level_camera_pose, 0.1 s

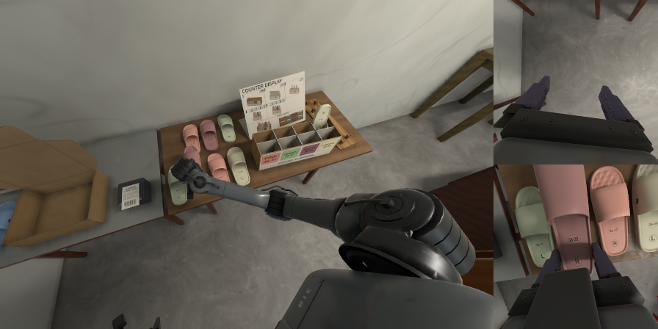R -240 709 333, -10 95 29, 95 0 31, 61. L -341 719 -202, -35 93 13, 91 30 29, 94. Base. Head -49 60. Camera 1586, 0 87 50, 100 0 0
R440677333490595529595500531061 L415680199465593513591530529094 B500500500 E500500

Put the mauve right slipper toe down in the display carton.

R440677333490595530595500531058 B494500500
